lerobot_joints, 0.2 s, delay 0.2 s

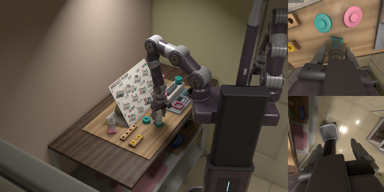R joints 3 14 0 148 0 18 -3, 289 -198 1140, 0 0 -100, 0 -100 0, 94. L joints 57 56 15 126 0 -17 -21, 197 400 928, 1 0 -100, 59 -81 0, 62. Torso joints 888. Base. Camera -1429 407 2250, 81 4 -58, 5 -100 0
{"right_j1.pos": 2.7, "right_j2.pos": 14.2, "right_j3.pos": 0.0, "right_j4.pos": 147.8, "right_j5.pos": 0.2, "right_j6.pos": 18.0, "right_j7.pos": -2.8, "right_grip.pos": 100, "left_j1.pos": 57.1, "left_j2.pos": 55.6, "left_j3.pos": 14.9, "left_j4.pos": 126.0, "left_j5.pos": -0.5, "left_j6.pos": -17.0, "left_j7.pos": -20.7, "left_grip.pos": 66, "t1.pos": 887.8, "forward.pos": 0.0, "left.pos": 0.0, "turn_left.pos": 0.0}

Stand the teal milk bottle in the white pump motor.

{"right_j1.pos": 2.6, "right_j2.pos": 14.3, "right_j3.pos": 0.0, "right_j4.pos": 147.8, "right_j5.pos": 0.1, "right_j6.pos": 18.0, "right_j7.pos": -2.8, "right_grip.pos": 100, "left_j1.pos": 57.1, "left_j2.pos": 55.6, "left_j3.pos": 14.9, "left_j4.pos": 126.0, "left_j5.pos": -0.5, "left_j6.pos": -16.9, "left_j7.pos": -20.7, "left_grip.pos": 46, "t1.pos": 887.8, "forward.pos": 0.1, "left.pos": 0.0, "turn_left.pos": 0.0}
